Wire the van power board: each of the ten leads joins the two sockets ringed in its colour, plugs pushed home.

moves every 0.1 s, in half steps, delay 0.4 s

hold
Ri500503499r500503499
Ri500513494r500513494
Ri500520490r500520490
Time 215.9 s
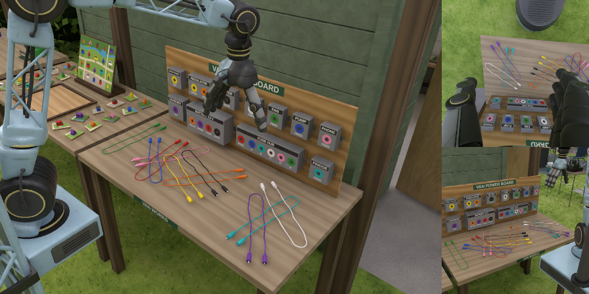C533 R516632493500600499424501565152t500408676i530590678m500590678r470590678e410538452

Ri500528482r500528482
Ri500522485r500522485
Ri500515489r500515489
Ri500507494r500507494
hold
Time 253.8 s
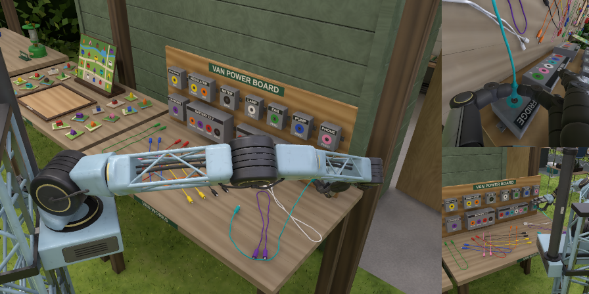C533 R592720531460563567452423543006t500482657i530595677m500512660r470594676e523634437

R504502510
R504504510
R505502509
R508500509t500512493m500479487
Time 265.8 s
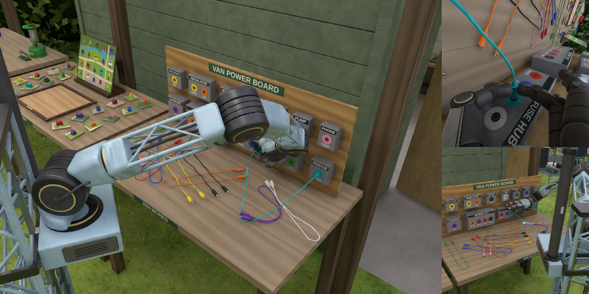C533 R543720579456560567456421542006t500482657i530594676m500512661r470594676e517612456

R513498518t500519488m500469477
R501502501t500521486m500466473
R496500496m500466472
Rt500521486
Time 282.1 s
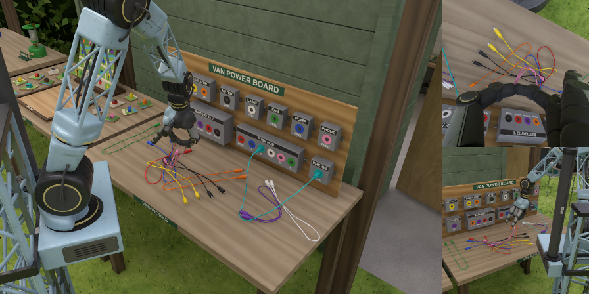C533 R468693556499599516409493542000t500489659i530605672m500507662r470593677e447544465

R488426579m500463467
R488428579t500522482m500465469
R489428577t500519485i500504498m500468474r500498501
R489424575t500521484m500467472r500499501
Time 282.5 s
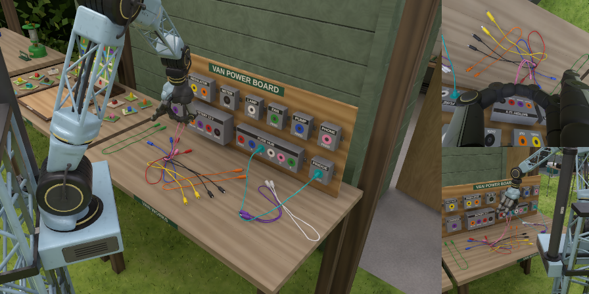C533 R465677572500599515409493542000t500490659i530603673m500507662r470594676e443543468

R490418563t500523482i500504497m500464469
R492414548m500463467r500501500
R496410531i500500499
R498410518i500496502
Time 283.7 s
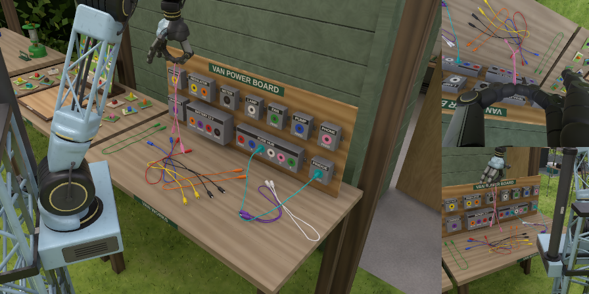C533 R461629598500599516410493542000t500490659i530599675m500507662r470594677e440543475

Ri500498501
hold
hold
hold
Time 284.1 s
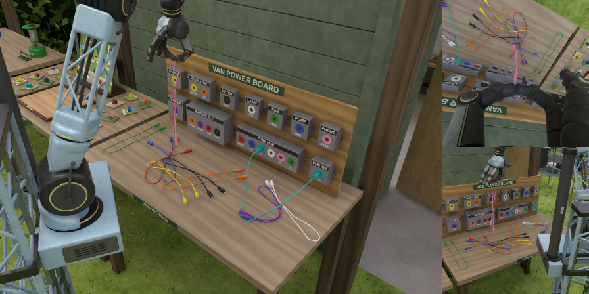C533 R461628599500599516410493542000t500490659i530596676m500507662r470594677e440543475

hold
hold
hold
hold
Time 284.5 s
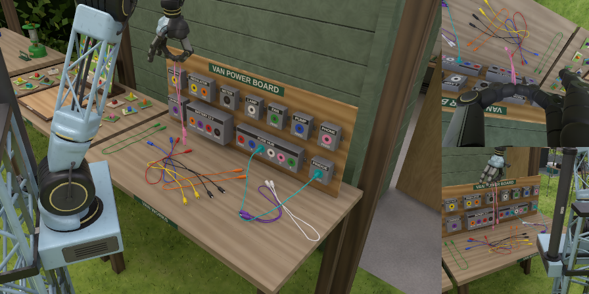C533 R461628599500599516410493542000t500490659i530595676m500507662r470594677e440543475

hold
hold
hold
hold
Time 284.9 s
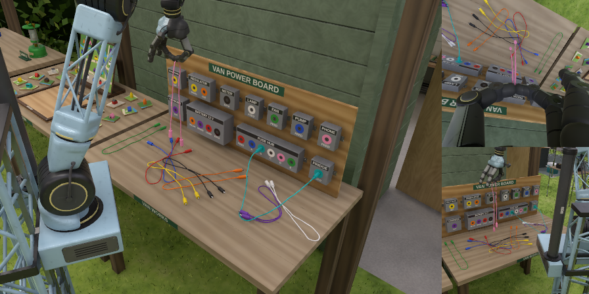C533 R461628599500599516410493542000t500490659i530595677m500507662r470594677e440543475

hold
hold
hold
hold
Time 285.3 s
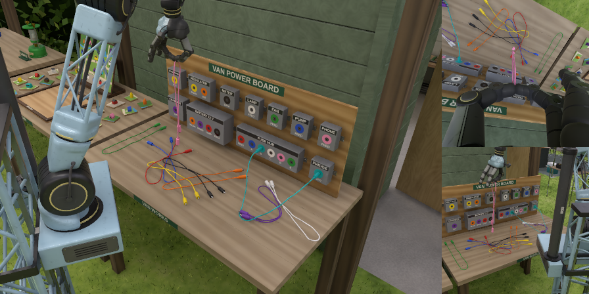C533 R461628599500599516410493542000t500490659i530595677m500507662r470594677e440543475

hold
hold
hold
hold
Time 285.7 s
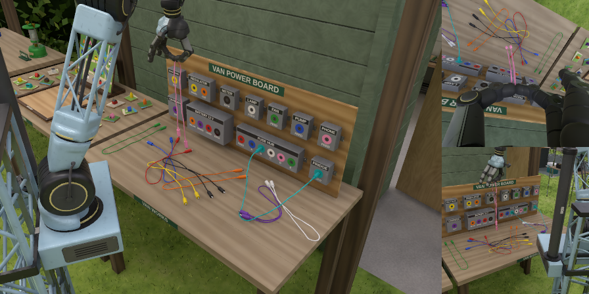C533 R461628599500599516410493542000t500490659i530595677m500507662r470594677e440543475

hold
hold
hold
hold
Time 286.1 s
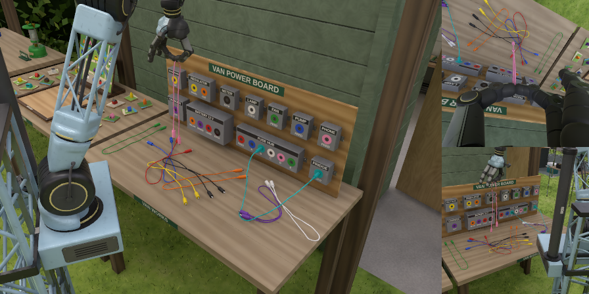C533 R461628599500599516410493542000t500490659i530595677m500507662r470594677e440543475

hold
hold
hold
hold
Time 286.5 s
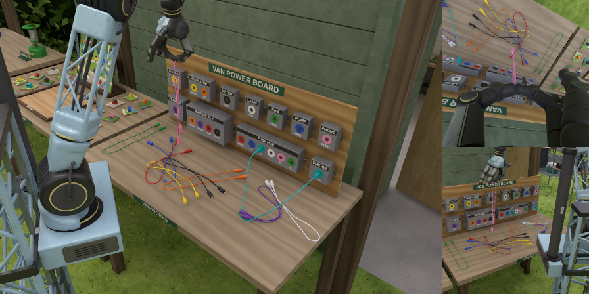C533 R461628599500599516410493542000t500490659i530595677m500507662r470594677e440543475

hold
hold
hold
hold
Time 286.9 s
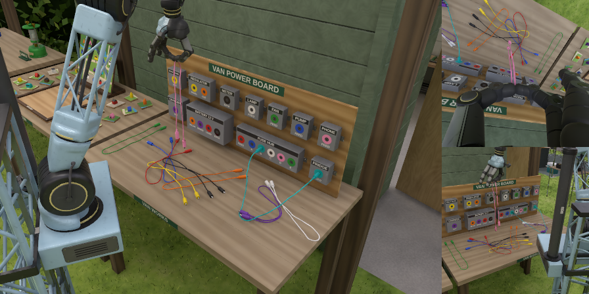C533 R461628599500599516410493542000t500490659i530595677m500507662r470594677e440543475

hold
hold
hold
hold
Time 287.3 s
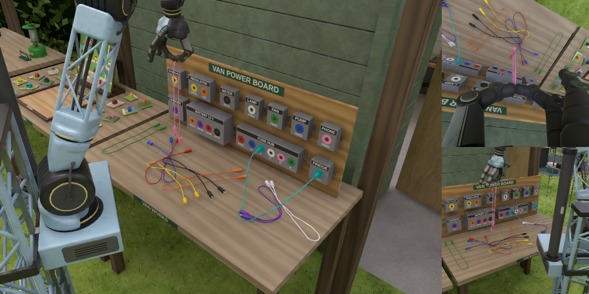C533 R461628599500599516410493542000t500490659i530595677m500507662r470594677e440543475

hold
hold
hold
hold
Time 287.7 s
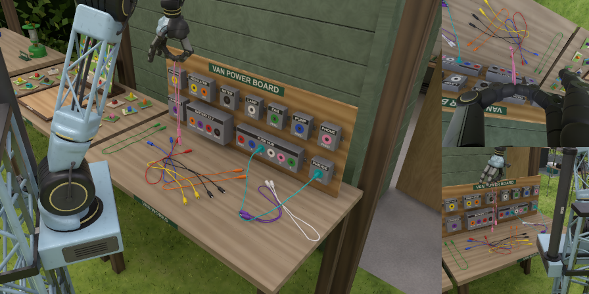C533 R461628599500599516410493542000t500490659i530595677m500507662r470594677e440543475

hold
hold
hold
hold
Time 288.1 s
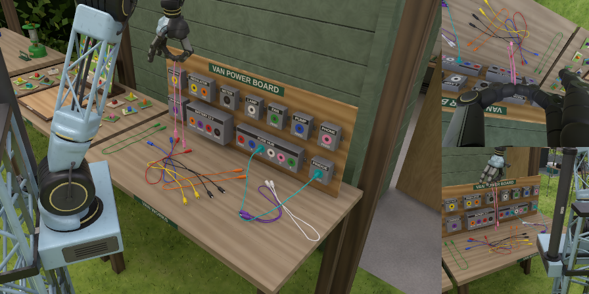C533 R461628599500599516410493542000t500490659i530595677m500507662r470594677e440543475

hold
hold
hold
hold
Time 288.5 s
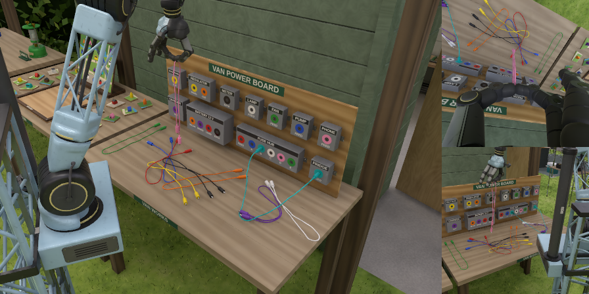C533 R461628599500599516410493542000t500490659i530595677m500507662r470594677e440543475

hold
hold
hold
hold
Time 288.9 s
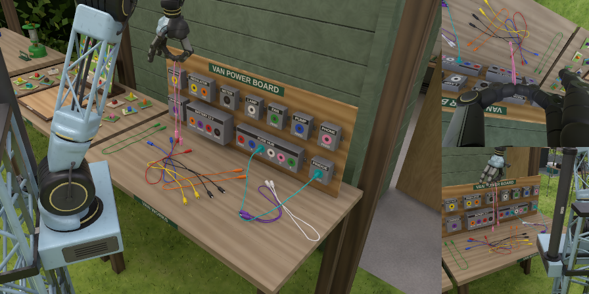C533 R461628599500599516410493542000t500490659i530595677m500507662r470594677e440543475

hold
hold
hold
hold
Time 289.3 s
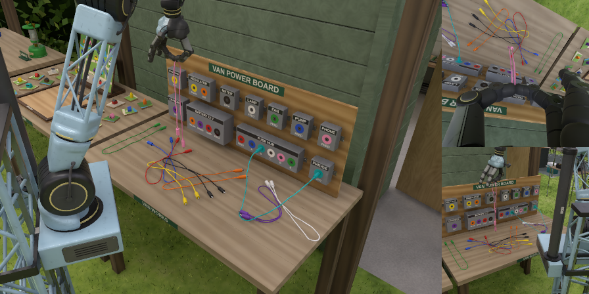C533 R461628599500599516410493542000t500490659i530595677m500507662r470594677e440543475

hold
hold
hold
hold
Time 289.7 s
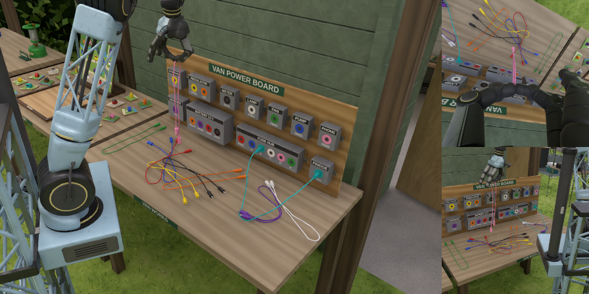C533 R461628599500599516410493542000t500490659i530595677m500507662r470594677e440543475

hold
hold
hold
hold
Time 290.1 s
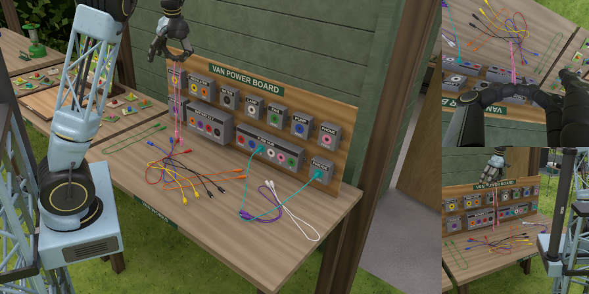C533 R461628599500599516410493542000t500490659i530595677m500507662r470594677e440543475

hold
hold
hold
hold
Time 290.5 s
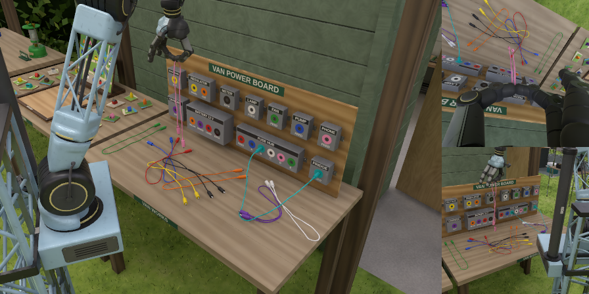C533 R461628599500599516410493542000t500490659i530595677m500507662r470594677e440543475

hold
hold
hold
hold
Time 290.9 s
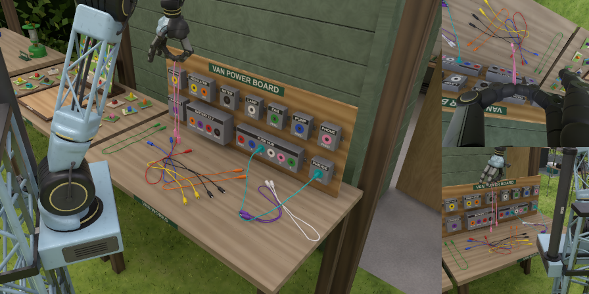C533 R461628599500599516410493542000t500490659i530595677m500507662r470594677e440543475

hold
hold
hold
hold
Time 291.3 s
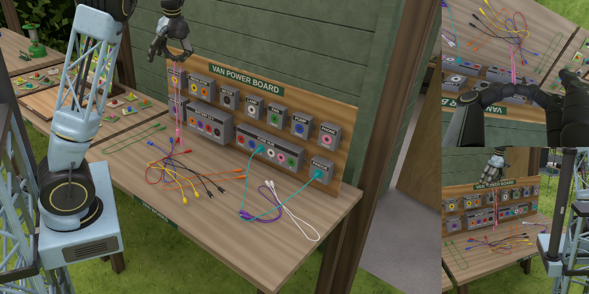C533 R461628599500599516410493542000t500490659i530595677m500507662r470594677e440543475

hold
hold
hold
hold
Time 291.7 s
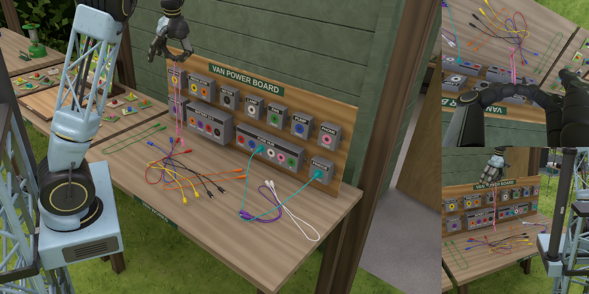C533 R461628599500599516410493542000t500490659i530595677m500507662r470594677e440543475

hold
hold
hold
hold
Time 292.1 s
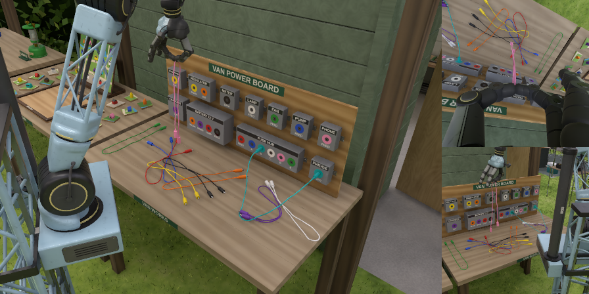C533 R461628599500599516410493542000t500490659i530595677m500507662r470594677e440543475

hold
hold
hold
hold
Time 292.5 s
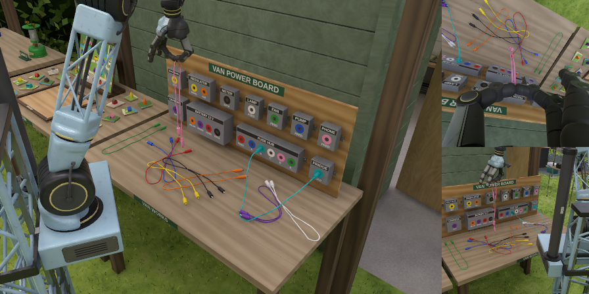C533 R461628599500599516410493542000t500490659i530595677m500507662r470594677e440543475

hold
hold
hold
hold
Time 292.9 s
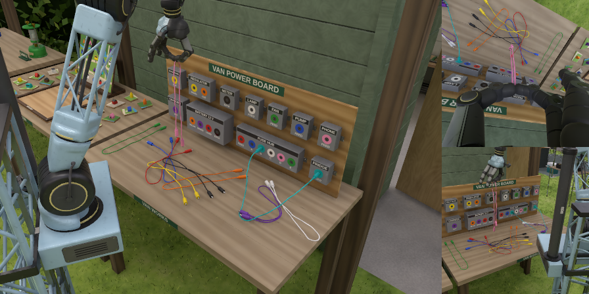C533 R461628599500599516410493542000t500490659i530595677m500507662r470594677e440543475

R514500501
R530504503500498500500
R549510507501496501500
R568514509501492501500
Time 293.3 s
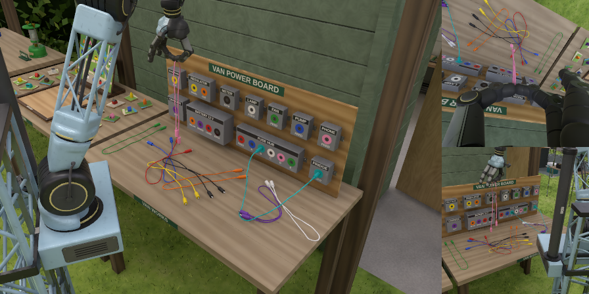C533 R461628599500599516410493542000t500490659i530595677m500507662r470594677e440543475

R589516511501484501500
R605520515501474501500t500522484i500499500m500466471
R614522515501468501500t500524481m500463467e594554523
R610524514501464501500
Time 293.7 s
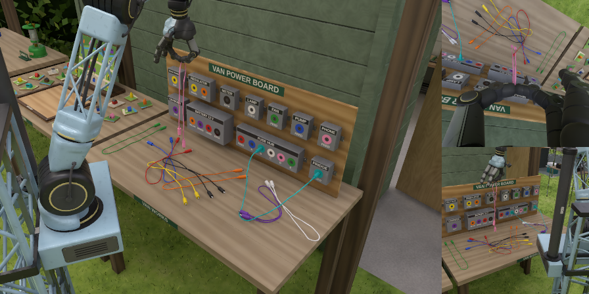C533 R469630600499599516409492540000t500490659i530595677m500507662r470594677e443545476

R594528509501468501500
R572532502501474501500
R543538496500480500500i500501500
R520544487500482500500
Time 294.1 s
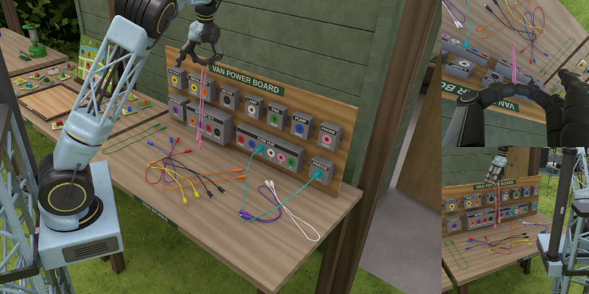C533 R491634602494599515403491521000t500490659i530594677m500507662r470594677e459553480

R495550480500480500500
R476554473500478500500t500522483i500499500m500466470
R455564465501474501500t500520485m500468474r500499500
R443574458501468501500t500522483m500466470
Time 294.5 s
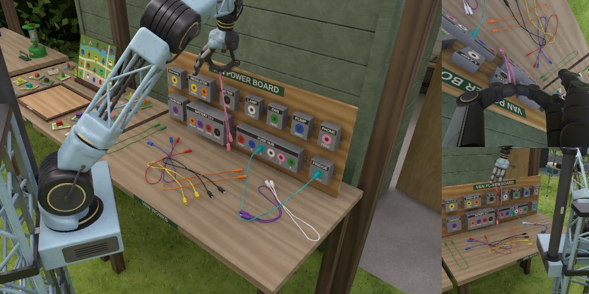C533 R504642602490599514401489503000t500490659i530594677m500507662r470594677e473563483

R431586452500462503500t500524481m500463467
R426592448498458504500i500501500r500501499
R422596447498458504500
R422594447498462504500
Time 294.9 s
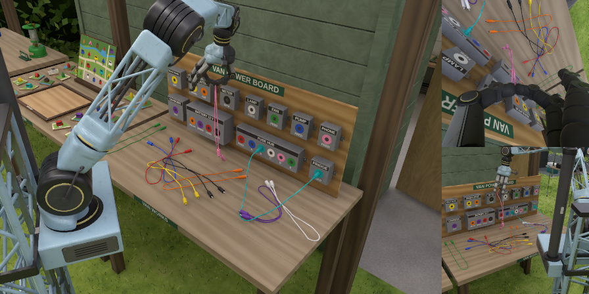C533 R498655596487598512402489485000t500490659i530593677m500507662r470594677e476564479

R422594447499470501500
R422594447499480501500
R422594447
R423594445
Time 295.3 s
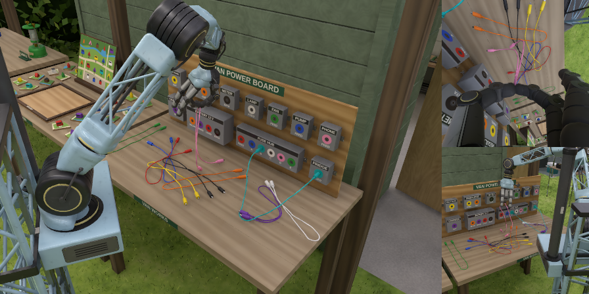C533 R482674585482598507411487456000t500490659i530595677m500507662r470594676e478564474

R425594447
R423594448
R423594448
R425594447
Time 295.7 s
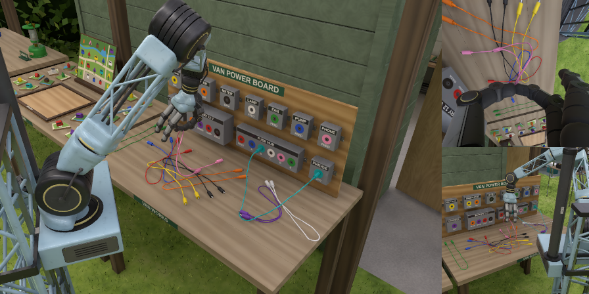C533 R465695574481598504417486446000t500490659i530595677m500507662r470594676e480565473

R427588450
R433582453
R438574459
R447566462
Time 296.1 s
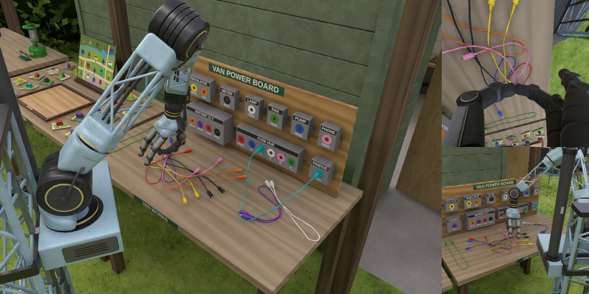C533 R449715563481598504417486446000t500490659i530595677m500507662r470594676e479566478

R455554468
R462546473t500523482m500464468
R468538480t500515488i500508496m500474478r500508497
R475528485t500499496i500520488m500497492r500517491
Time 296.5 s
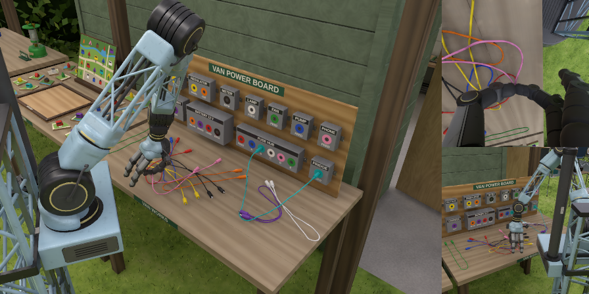C533 R434733554480598504417486446000t500490659i530595677m500507662r470594676e475568491

R488516490t500486499i500521487m500514498r500522487
R496502496t500484499i500516490m500518498r500520486
R500480500t500484503i500513490m500518501r500515489
R500460500t500492501i500510492m500508501r500510492
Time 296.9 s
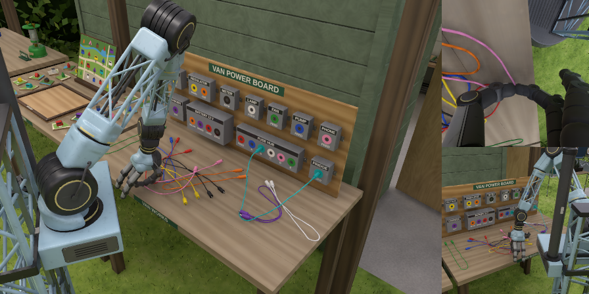C533 R426742549480598504417486446000t500489659i530598675m500507662r470598675e469570503

R501446499t500498500r500505496
R501442499
R500452500m500499500
R500466500
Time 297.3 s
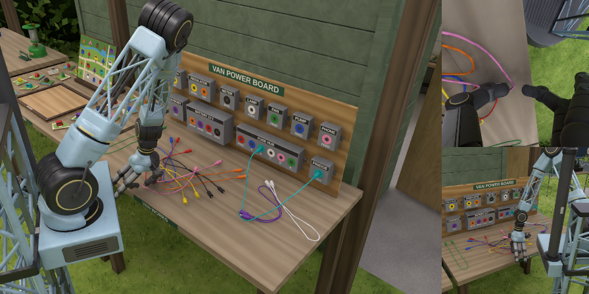C533 R425741548480598504417486446025t500475658i530619661m500524660r470621660e467569504

R500482500
R500494500
hold
hold
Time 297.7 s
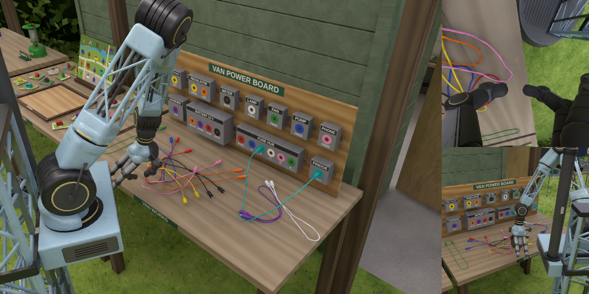C533 R426730548481598504417486446026t500474658i530625657m500524660r470624657e468564493

hold
hold
R499500501
hold
